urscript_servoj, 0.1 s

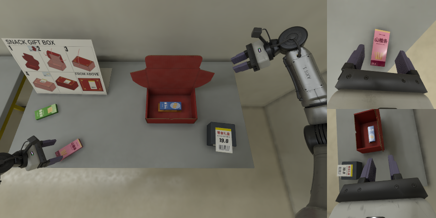R joints 54 45 -42 74 -74 87 -71, 596 -298 279, 0 74 -67, 100 0 0, 34. L joints -50 56 27 106 -82 54 -74, 269 499 82, 34 -50 -80, -82 -57 0, 78. Torso joints 428. Head 0 69. Camera 216 1 751, 36 0 -93, 0 -100 0
servoj([0.9480, 0.7905, -0.7259, 1.2952, -1.2876, 1.5244, -1.2383]) # right
rq_move(164) # right
servoj([-0.8781, 0.9858, 0.4724, 1.8559, -1.4233, 0.9503, -1.2834]) # left
rq_move(43) # left
set_torso([0.428])
set_head([0.0012, 1.2000])

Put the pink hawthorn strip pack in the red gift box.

servoj([0.9467, 0.7907, -0.7257, 1.2971, -1.2872, 1.5229, -1.2374]) # right
servoj([-0.7735, 0.9820, 0.3389, 1.8211, -1.4723, 0.9095, -1.2670]) # left
set_head([-0.0008, 1.2000])
